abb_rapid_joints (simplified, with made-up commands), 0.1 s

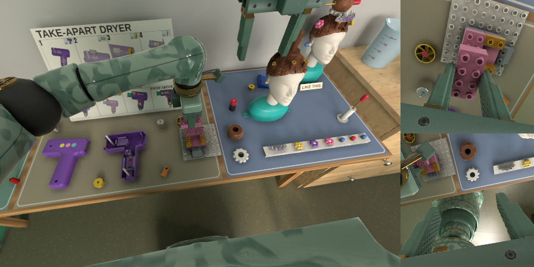R joints 132 40 -101 108 154 -113 102, 442 -171 352, 0 0 -100, 1 -100 0, 71. L joints 85 5 -86 79 111 -110 23, 488 -31 110, 0 1 -100, -100 -4 0, 31. Torso joints 284. Base. Head -9 57. Camera 157 -11 545, 53 -8 -84, -15 -99 0
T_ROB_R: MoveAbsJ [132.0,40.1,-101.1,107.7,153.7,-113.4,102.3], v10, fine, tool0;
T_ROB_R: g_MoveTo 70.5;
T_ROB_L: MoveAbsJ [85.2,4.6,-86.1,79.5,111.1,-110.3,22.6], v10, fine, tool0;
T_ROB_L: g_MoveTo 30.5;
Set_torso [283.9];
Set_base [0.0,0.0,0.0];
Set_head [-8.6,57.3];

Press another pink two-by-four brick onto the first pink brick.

T_ROB_R: MoveAbsJ [131.9,40.1,-101.1,107.7,153.6,-113.3,102.2], v10, fine, tool0;
T_ROB_L: MoveAbsJ [83.4,3.7,-86.2,77.8,108.2,-108.9,19.8], v150, fine, tool0;
T_ROB_L: g_MoveTo 1.3;
Set_base [0.0,-0.1,0.0];
